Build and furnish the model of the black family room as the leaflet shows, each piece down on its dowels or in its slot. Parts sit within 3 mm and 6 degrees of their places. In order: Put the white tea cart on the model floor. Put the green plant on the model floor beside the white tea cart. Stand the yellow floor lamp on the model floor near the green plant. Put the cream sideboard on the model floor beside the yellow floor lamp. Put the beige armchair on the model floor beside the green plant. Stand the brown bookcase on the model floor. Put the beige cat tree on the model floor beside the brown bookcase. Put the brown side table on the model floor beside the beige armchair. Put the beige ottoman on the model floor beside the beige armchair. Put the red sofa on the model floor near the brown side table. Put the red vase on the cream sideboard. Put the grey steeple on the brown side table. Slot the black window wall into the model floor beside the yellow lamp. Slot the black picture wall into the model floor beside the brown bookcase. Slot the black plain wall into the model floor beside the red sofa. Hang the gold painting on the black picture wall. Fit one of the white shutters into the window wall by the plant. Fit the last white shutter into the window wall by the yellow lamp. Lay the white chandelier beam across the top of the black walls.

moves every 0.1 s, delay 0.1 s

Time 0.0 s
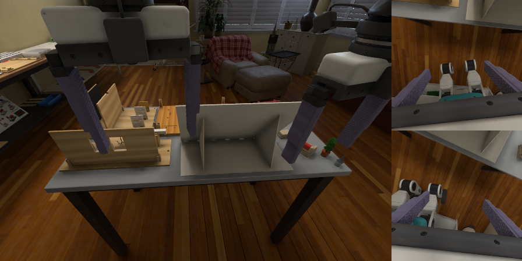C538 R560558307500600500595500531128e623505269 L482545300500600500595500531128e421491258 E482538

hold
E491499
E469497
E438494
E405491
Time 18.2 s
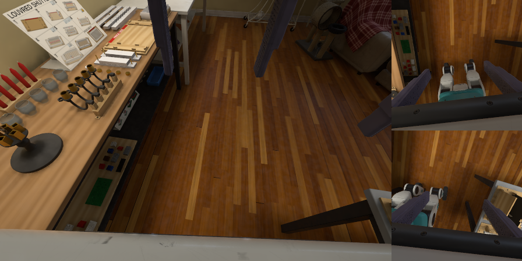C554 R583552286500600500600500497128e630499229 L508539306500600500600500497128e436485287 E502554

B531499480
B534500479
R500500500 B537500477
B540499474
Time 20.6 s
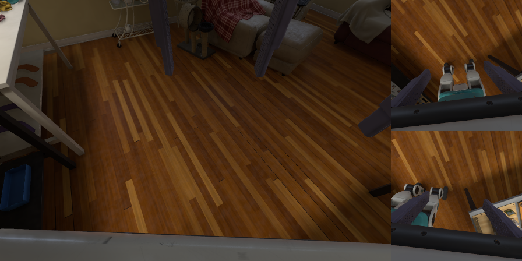C554 R583552286500600500600500497128e630499229 L508539306500600500600500497128e436485287 E502554

L501500500 B575496451
B575496452
B575497452
B575497452
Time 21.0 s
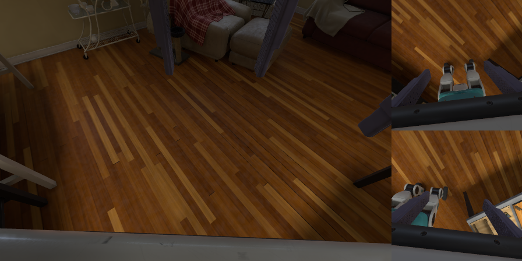C554 R583552286500600500600500497128e630499227 L508539306500600500600500497128e435485281 E502554

B575497452
B575497452
B574497453
B573497453
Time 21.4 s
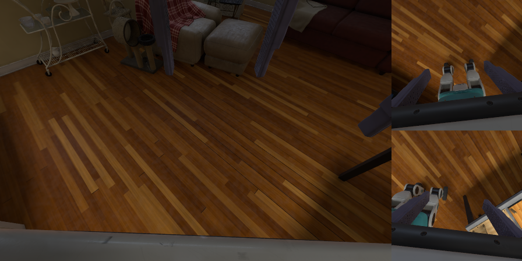C554 R583552286500600500600500497128e630499227 L508539306500600500600500497128e435485281 E502554

B572497454
B571497454
B570497455
B569497456
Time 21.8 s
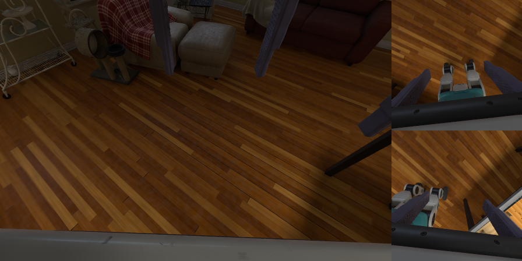C554 R583552286500600500600500497128e630499227 L508539306500600500600500497128e435485282 E502554

B567497457
B566497458
B564498459
L500500500 B562498461
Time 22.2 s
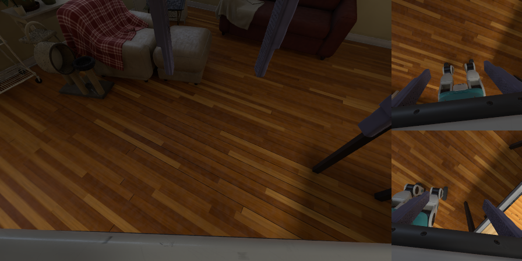C554 R583552286500600500600500497128e630499229 L508539306500600500600500497128e436485287 E502554

B560498462
B558498463
B555498464
B553498466
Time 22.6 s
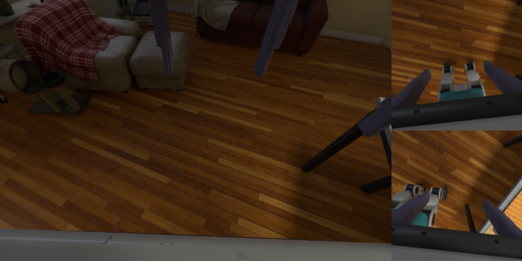C554 R583552286500600500600500497128e630499228 L508539306500600500600500497128e435485283 E502554

B551499467
B548499469
B546499471
B543499473
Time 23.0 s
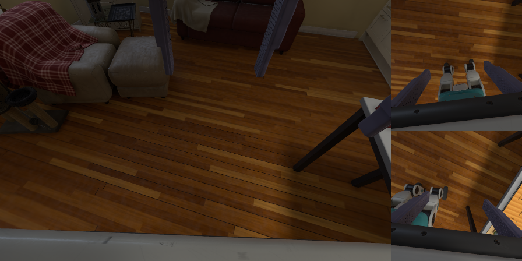C554 R583552286500600500600500497128e630499228 L508539306500600500600500497128e435485283 E502554

B540499474
B537499476
B534499478
B531499480
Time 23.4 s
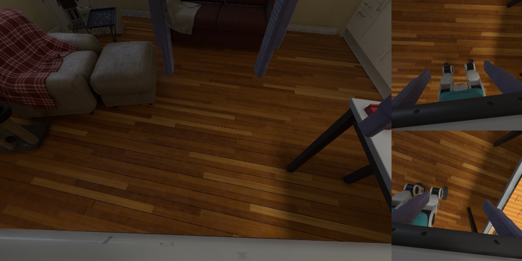C554 R583552286500600500600500497128e630499229 L508539306500600500600500497128e436485287 E502554

B528500482
R500500500 B525500484
B522500486
B519500488
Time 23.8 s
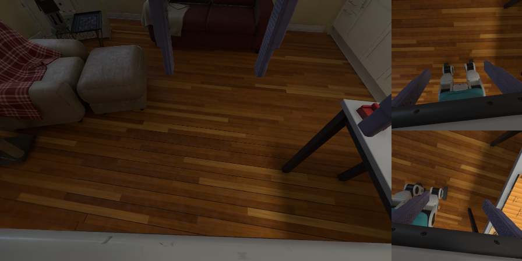C554 R583552286500600500600500497128e630499229 L508539306500600500600500497128e436485285 E502554

B515500491
B511500493
L499500499 B508500495
B505500496
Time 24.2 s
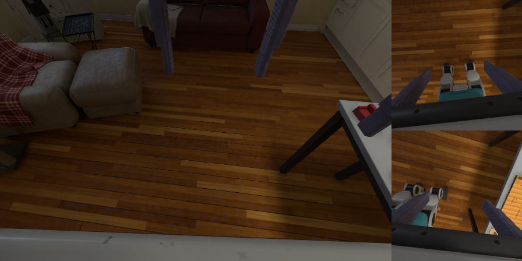C554 R583552286500600500600500497128e630499229 L508539306500600500600500497128e436485287 E502554

hold
B502500496
B504500490
B506500483
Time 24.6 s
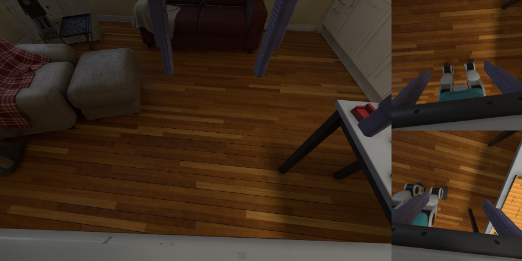C554 R583552286500600500600500497128e630499230 L508539306500600500600500497128e436485287 E502554

B508500477
B510499470
B512499463
B514500457
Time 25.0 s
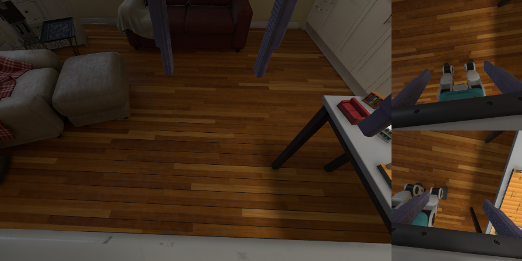C554 R583552286500600500600500497128e630499229 L508539306500600500600500497128e436485287 E502554

R501500500 L501500500 B516500452
B518499447
B520499442
B521499437
